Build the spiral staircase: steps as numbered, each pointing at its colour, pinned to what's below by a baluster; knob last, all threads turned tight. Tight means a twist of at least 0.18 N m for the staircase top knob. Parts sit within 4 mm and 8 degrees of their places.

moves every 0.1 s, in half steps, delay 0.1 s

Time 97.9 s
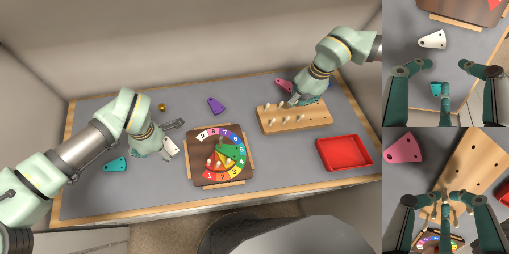C564 R581653347500600500514500401016t500484645i513508645m485508645e634573305 L462644301500600500577500436055t500536646i531482646m469482646e427570242

Rt500502502m501499502 L462512493500478500500
Rt500504500i497498500m503498500 L424528488500458500500
R499496498t500505500i496497500m504498500 L387542483500438500500
Rt500505500i496497500m504498500 L360554478500426500500
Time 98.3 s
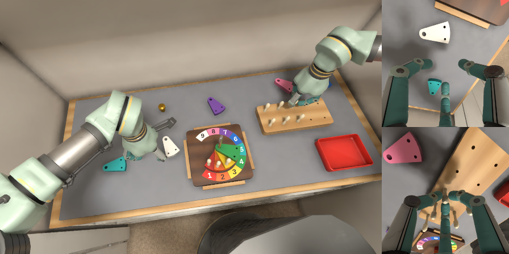C564 R581653347500600500514500401014t500486647i513507646m487508647e634573305 L455646301500600500585500447055t500536646i531482646m469482646e425572240

Rt500505500i496498500m504498500 L349558477500420500500
Rt500502499i497498499m503498499 L363552479501426502500
Rt500506496i491495495m509495495 L391540482501440502500
Rt500511493i485491490m514491490 L428526487501460502500
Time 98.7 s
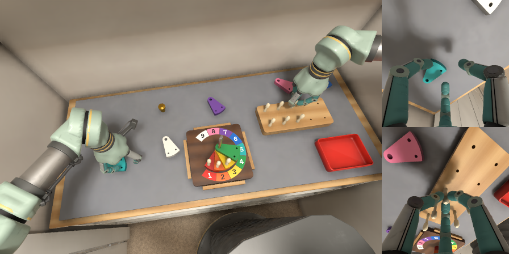C564 R580653347500600500514500401009t500488647i511506647m488507647e634573305 L432655298500600500599500486055t500536646i531482646m469482646e418579231

Rt500513493i484491489m516490489 L461512491501478502500
R503486497m515491490
R501462497
R501438497
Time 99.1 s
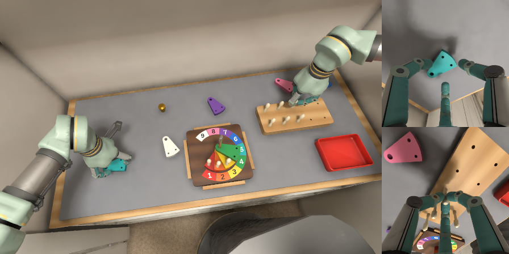C564 R581652347500600500514500401007t500489646i510505646m489506646e634573305 L425658297500600500600500500055t500536646i531482646m469482646e416582228

R499418498
R487412486500504500500
R468410468500512500500
R437424443500524500500
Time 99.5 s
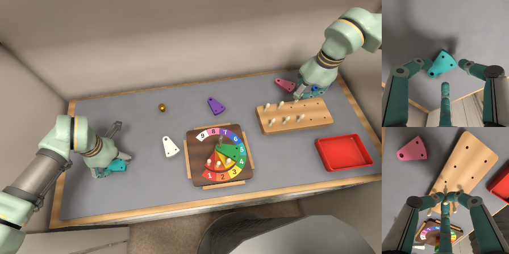C564 R580640346500600500513500401007t500489646i510505646m489506646e635567303 L425658297500600500600500500055t500536646i531482646m469482646e416582228

R408444419500536500500e451458503
R384466401500544500500
R373478391500550500500
R368484384500552500500
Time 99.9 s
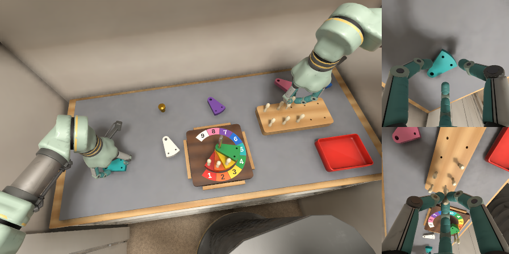C564 R565632334500600500494500400007t500489646i510505646m489506646e629560303 L425658297500600500600500500055t500536646i531482646m469482646e416582228

R367486383500552500500
R367486383498552501500
R368486384498554501500
R369488386498552501500
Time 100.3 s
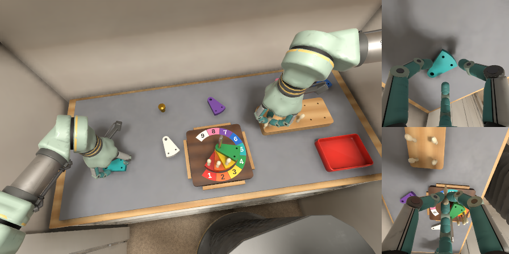C564 R543630316500600501466501406007t500489646i510505646m489506646e614557305 L425658297500600500600500500055t500536646i531482646m469482646e416582228

R375492390500552500500
R397508409501542502500
R432526437499530503500
R465534466499516503500
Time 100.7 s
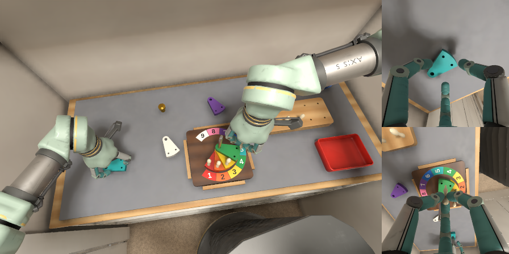C564 R524630300501600501442501418007t500489646i510505646m489506646e594556305 L425658297500600500600500500055t500536646i531482646m469482646e416582228

R489526485
hold
hold
hold
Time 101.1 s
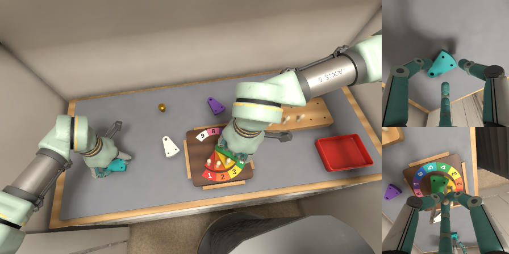C564 R521634297500600500439500421007t500489646i510505646m489506646e589559306 L425658297500600500600500500055t500536646i531482646m469482646e416581229

hold
hold
hold
R505498502
R507498501
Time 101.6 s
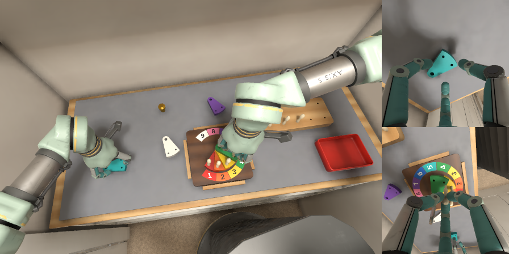C564 R521634297500600500439500421007t500489646i510505646m489506646e589559306 L425658297500600500600500500055t500536646i531482646m469482646e416582228

hold
hold
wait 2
R504498498501500502500 L504498498
R506500499502500504500 L502502499
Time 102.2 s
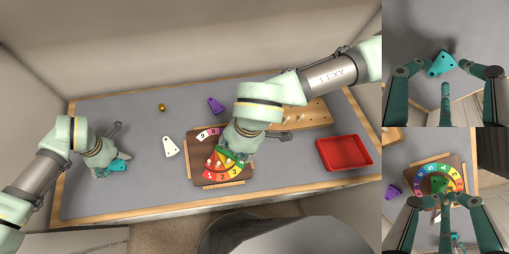C564 R521634297500600500439500421007t500489646i510505646m489506646e589559306 L425658297500600500600500500055t500536646i531482646m469482646e416582228

R511504499501500506500 L502506499
R513506500502500508500 L502508499
R513506500502500508500 L502510499
R511508499 L504510498
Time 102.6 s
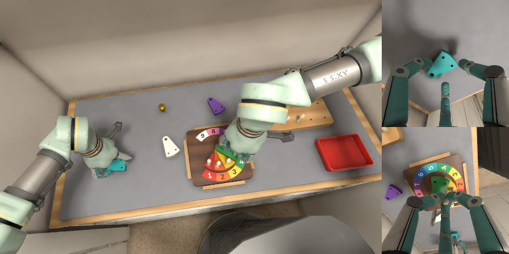C564 R522635298497600501439499421007t500489646i510505646m489506646e592560307 L425659297500600500600500500055t500536646i531482646m469482646e416582229

R508508498500500504500 L504510498
R504510498 L504510498
R501512497501500502500 L502510499
R501512497 L502510499
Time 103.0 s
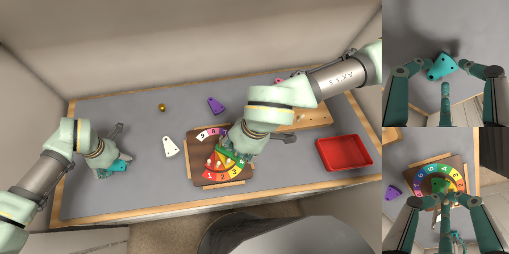C564 R523636298495600501439497421007t500489646i510505646m489506646e594562308 L425661297500600500600500500055t500536646i531482646m469482646e416583229

R500512496 L502510499
R500512496 L504510498
R500512496 L504510498
R500514496 L504510498
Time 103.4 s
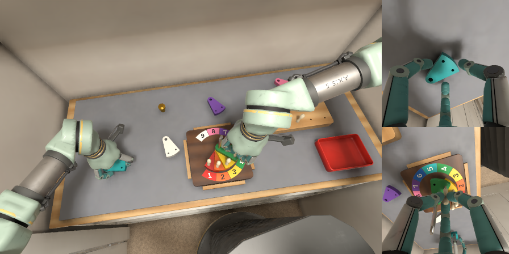C564 R523638297494600501439498421007t500489646i510505646m489506646e594563308 L425664297500600500600500500055t500536646i531482646m469482646e416584229

R501512497 L502510499
R502512499 L502510499
R504510498e496502500 L501508497
R504506498e496502500
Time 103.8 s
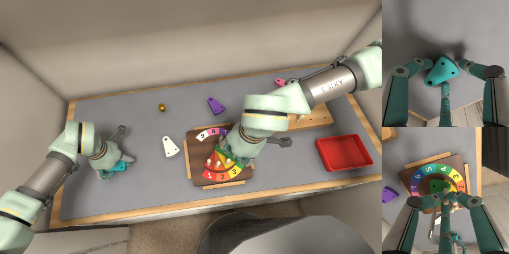C564 R522641297494600501439498421007t500489646i510505646m489506646e593565309 L425666297500600500600500500055t500536646i531482646m469482646e417586230

hold
hold
hold
Rt500506497i492496496m508495496 Lt500496500i496502500m504502500
Rt500500501i499500500m501500500
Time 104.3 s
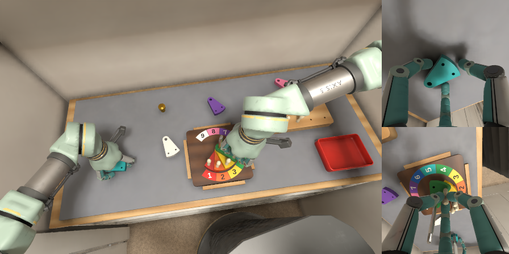C564 R522642297494600502439498421007t500489646i510505646m490506646e593564308 L425667297500600500600500500055t500536646i531482646m469482646e416586230

Rt500498500i501501500m499501500 Lt500496500m504502500
Rt500497500i502501500m498501500 Lt500496500i496502500m504502500
Rt500496499i503502499m497502499 Lt500496500i496502500m504502500
R502498499t500494500i505503500m495503500 Lt500496500i501500500m499500500
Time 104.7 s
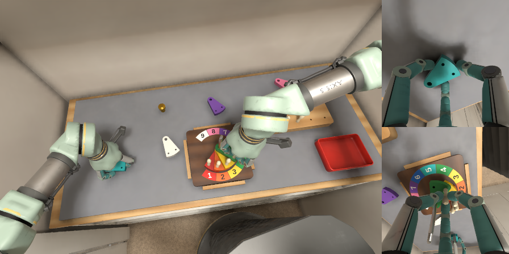C564 R522642297494600501439498421011t500487647i512506646m488507646e593564308 L425667297500600500600500500047t500531646i527484646m473484646e417586230

Lt500497499i495503498m505503498
Lt500492497i488507495m512507495
Rt500498500 Lt500489496i482510493m518510493
Ri501501500 L504496498t500489496m516508494
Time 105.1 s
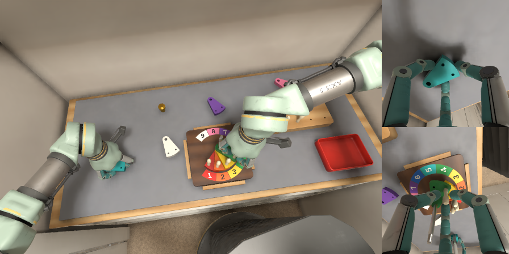C564 R522642297494600501439498421022t500481647i516509646m483510646e593564308 L425667297500600500600500500043t500529646i526485646m475486646e417586230

hold
hold
R504484498
R504462498
R517450512500502500500
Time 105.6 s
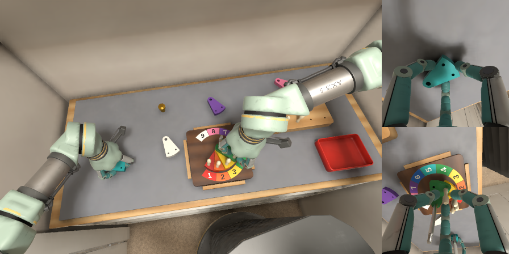C564 R522642297494600501439498421024t500480647i517510646m483510646e593564308 L425667297500600500600500500041t500528646i526486646m475487646e417586230

R540454539500506500500
R568472568499510498500 L504484498
R594498596498514496500 L509460500
R610516610498516496500 L532432503
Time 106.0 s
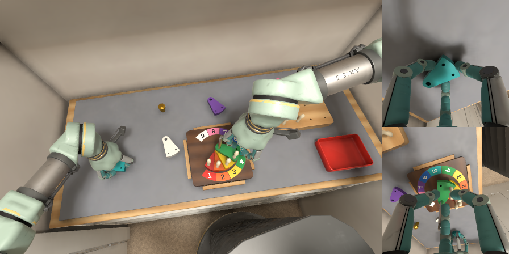C564 R527635302495600502437498423024t500480646i517510646m483510646e599560308 L425666297500600500600500500041t500528646i526486646m475487646e417586230

R618528618498518496500 L569412506
R618530620498518496500 L603404508502502499500i483507493m515506494
R618532620498518496500 L626402511
R618530618500518496500 L637402510499502498500
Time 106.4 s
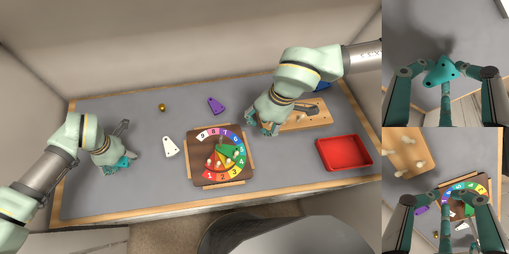C564 R544638320497600501430498429024t500480646i517510646m483510646e614564308 L433655298500600500600500499041t500528646i526486646m475486646e418580230

R613530613500516496500 L642402512
R600526599500514496500 L644404511499502498500
R577520577500512496500 L646410512500504500500
R552512551 L649416513
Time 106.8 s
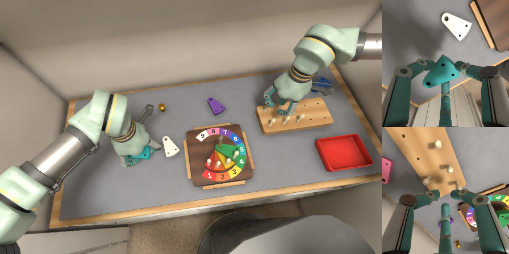C564 R562644339499600500424499436024t500480647i517510646m483510646e624569307 L455640300500600500600500498041t500528646i526486646m476486646e423571237

R527504525 L653426512
L655434513499502498500
L660444513499502498500m516505494
L662450514499504498500
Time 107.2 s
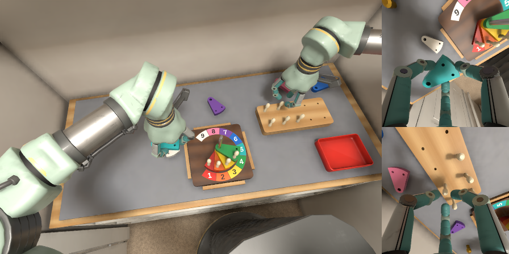C564 R569645345500600500421500438024t500480647i517510646m483510646e626570307 L479628302500600500600500497041t500528646i526486646m476486646e434563248

L665456515
L662464514
L658472514502502499500
L629490509
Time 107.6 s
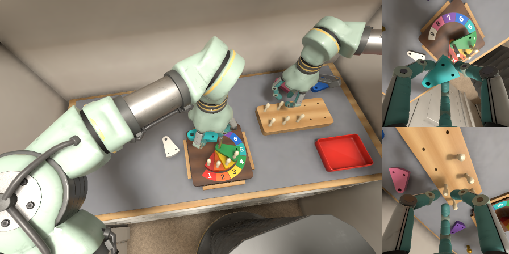C564 R569646346500600500421500438024t500480647i517510646m483510646e626570307 L505620305500600500600500495041t500528646i526486646m476485646e451558260

L587514507502502499500
L545528502
hold
hold
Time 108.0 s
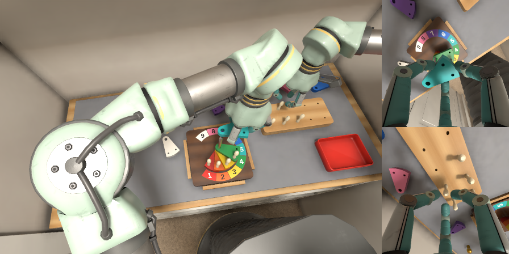C564 R569646346500600500421500438024t500480647i517510646m483510646e626570307 L523621307500600500600500494041t500528646i526486646m476485646e464558267

L498502496
hold
hold
Li482506493
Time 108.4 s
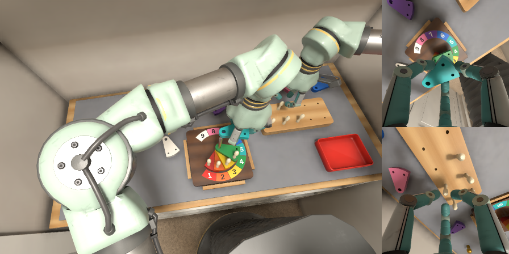C564 R569645346500600500421500438024t500480647i517510646m483510646e626570307 L523623307500600500600500494041t500528646i526486646m476485646e464559267

hold
R497496497 L497498497
R496496495 L494498496
R496496495
L496498495
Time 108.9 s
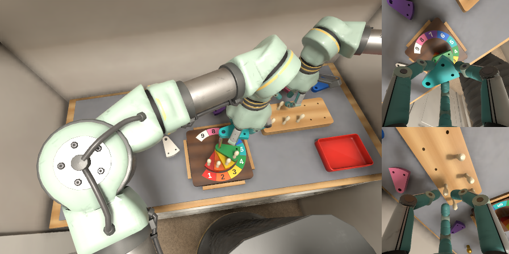C564 R569645346500600500421500438024t500480647i517510646m483510646e626570307 L523623307501600500600500494041t500527646i526485646m476485646e464559267

hold
L498498496
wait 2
R498500496 L498500496500498500500
R498504496 L497502499500494500500
R498508496 L497506499500490500500
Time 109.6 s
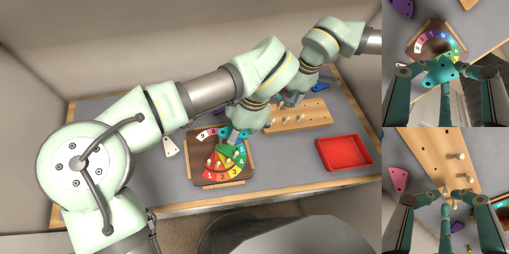C564 R569645345500600500421500438024t500480647i517510646m483510646e626570307 L522623307500600500600500494041t500527646i526485646m476485646e463559267

R499510498 L498506501500488500500
R499510498 L497508499502490499500
R499510498 L497508499
R498510496 L498510496502496499500
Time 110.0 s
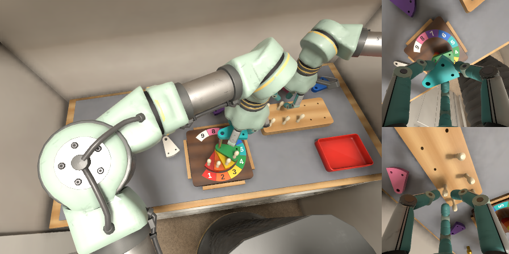C564 R568647345500600500421500438024t500480647i517510646m483510646e626571307 L522624307500600500600500500041t500527646i526485646m476485646e463560268

R498512496 L498510496500498500500
R498512496 L499512498
R498512496 L499512498
R499510498 L499512498
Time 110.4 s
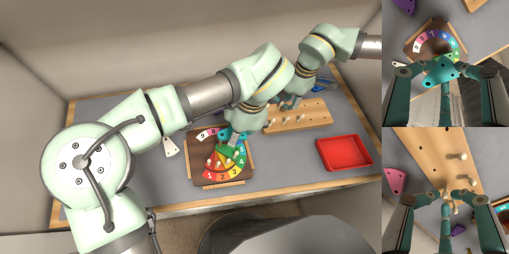C564 R568650345500600500421500438024t500480647i517510646m483510646e626572308 L522626307501600501600499502041t500527646i526485646m476485646e463562268

R499510498 L498512496
R499510498e492502502 L498512496
R500510496e493506503 L498512496
R498508496e493506503 L498510496
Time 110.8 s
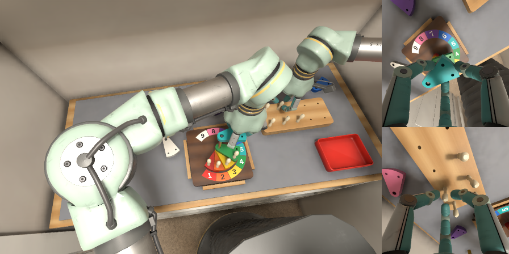C564 R568652345500600500421500438024t500480647i517510646m483510646e626574308 L522629307501600501600499502041t500527646i526485646m476485646e463563268

Re495506502
hold
hold
Lt501492497m516505494
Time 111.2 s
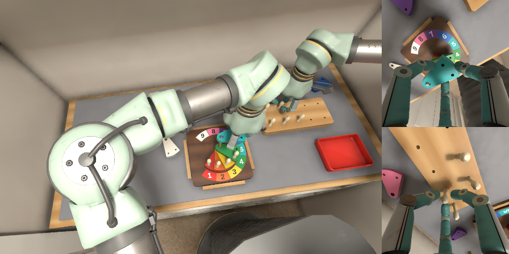C564 R568653345500600500421500438024t500480647i517510646m483510646e625574308 L522630307501600501600499502041t500527646i526485646m476485646e463564269

hold
L499502498
L499520498
L499544498
L498568496
L498578496
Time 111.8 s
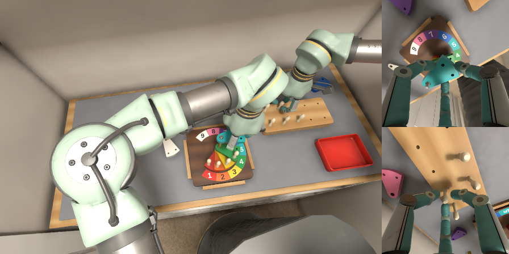C564 R568653345500600500421500438024t500480647i517510646m483510646e625574308 L522633307501600500600499502041t500527646i526485646m476485646e463566269

L498574496
L499558498
L498536496
hold
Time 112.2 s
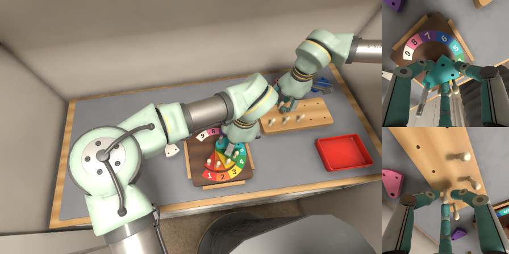C564 R568653345500600500421500438024t500480647i517510646m483510646e625574308 L522645307501600500600499502041t500527646i526485646m476485646e462573271

L498504496
hold
hold
Rt500505500i496498500m504498500 Lt500494498i487504496m511503497
Lt500498499i496501499m503501499
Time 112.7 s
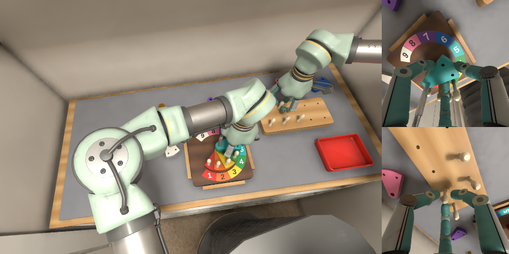C564 R568653345500600500421500438024t500480647i517510646m483510646e625574308 L522647307501600501600499502041t500527646i526485646m476485646e462575271

Rt500505500i496498500m504498500 Lt500501500i501500500m499500500
Rt500505500i496497500m504497500 Lt500502500i502499500m498499500
Rt500505500i496497500m504497500 Lt500503500i503498500m498498500
Rt500505500i496497500m504497500 Lt500504500m497498500
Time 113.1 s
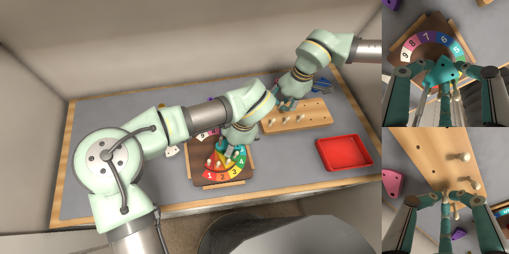C564 R568653345500600500421500438014t500486647i513508647m487508647e625574308 L522647307501600501600499502045t500529646i528484646m474485646e462575271

Rt500501500i499500500m501500500 Lt500503500
Rt500505497i493496496m507496496 Lt500503500m498499500
Rt500510494i487493492m513493492 Li501499500m498499500
Rt500513493i483490489m517490489 Lt500502500
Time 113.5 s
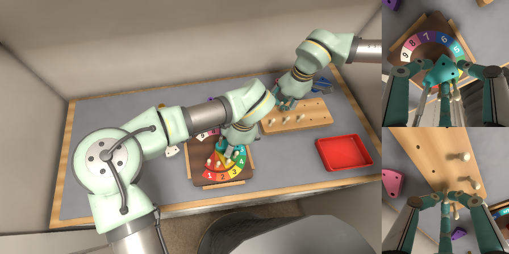C564 R568653345500600500421500438009t500488647i511507647m489507647e625574308 L522647307501600501600499502052t500533646i530483646m471483646e462575271

Ri484491490 Lt500502500
Lt500501501
L499492498
Rt500511494 L499472498m499500500
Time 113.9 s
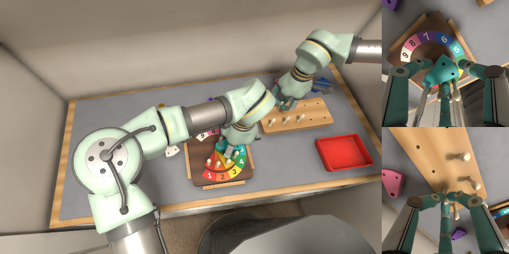C564 R568653345500600500421500438007t500490646i510506646m490506646e625574308 L522647307501600501600499502055t500535646i530482646m470482646e462575271

L499446498
L498422496
L495406494
L487396486
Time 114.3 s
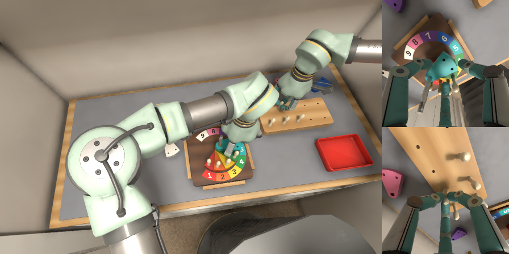C564 R568653345500600500421500438007t500489646i510506646m490506646e625574308 L522641307500600501600499502055t500535647i530482646m469482646e462571271

R501492497 L471396476
R501474497 L445410452
R498452496 L419432434
R498432496 L395462414
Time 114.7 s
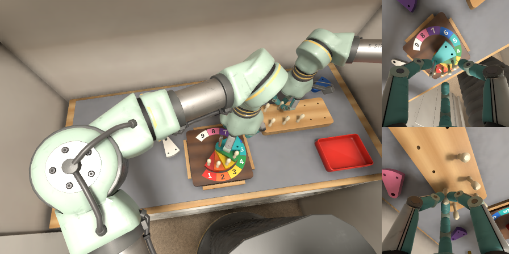C564 R569652345500600500421500438007t500489646i510506646m490506646e625573308 L519626304501600501600499502055t500535647i530482646m469482646e459560265

R491422491500498500500 L384490404
R471424471500488500500 L379518399
R445430446500474500500 L382542400498500501500
R415440420500458500500 L386562405
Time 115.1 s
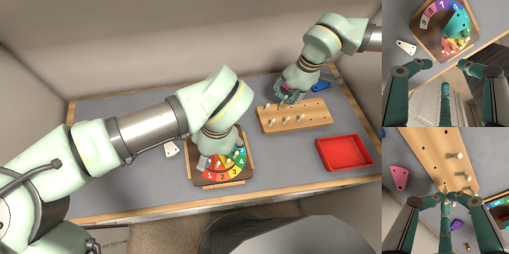C564 R567642344500600500422500437007t500489646i510506646m490506646e626567307 L501622291501600501600499502055t500535647i530482646m469482646e441558252

R396450402500448500500 L391576411
R384456390500444500500 L401580418
R382460387500442500500 L411578424
R381458385500440500500 L431562439
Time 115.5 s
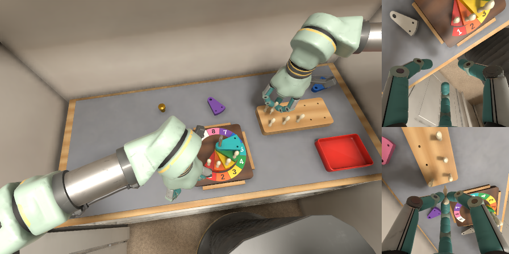C564 R552633331500600500440500420007t500489646i510506646m490506646e618561306 L483633276501600501600499502055t500535647i530482646m469482646e425566237

R384460386500440500500 L451544456
R388466389500442500500 L473524475
R400478401500448500500
R427504428498464501500
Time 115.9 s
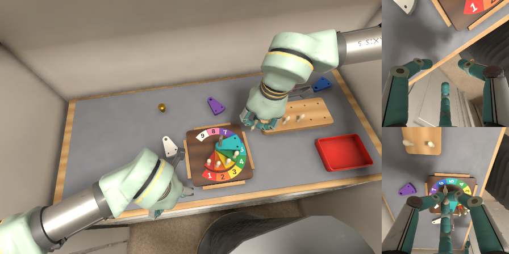C564 R533627313500600501470501405007t500489646i510506646m490506646e602555306 L473642268501600500600499502055t500535647i530482646m469482646e417572227

R459524457498478501500e452510500
R485526481
R497516493
hold
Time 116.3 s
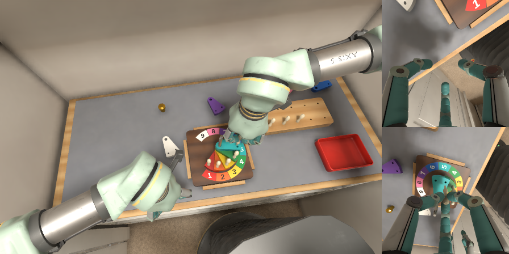C564 R523629304501600500486500401007t500489646i510506646m490506646e592555305 L473643268501600500600499501055t500535647i530482646m469482646e417573226

hold
hold
hold
hold
R504498500
